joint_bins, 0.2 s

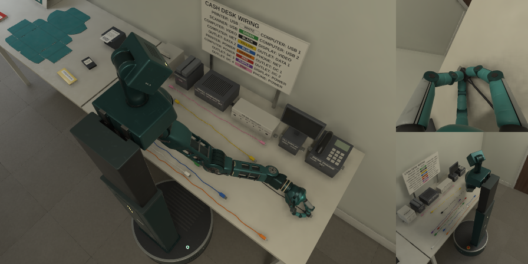R joints 59 31 48 77 34 107, 309 -610 19, -2 -74 -67, 3 67 -74, 10, tips 0 -5 145, 15 9 151, -15 9 151. Torso joints 621. Base. Camera -262 -474 1292, 41 34 -85, 62 -79 -3

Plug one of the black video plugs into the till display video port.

128 124 144 146 126 107 0 128 128 128 128 128 128 128 128 128 128 128 128 128
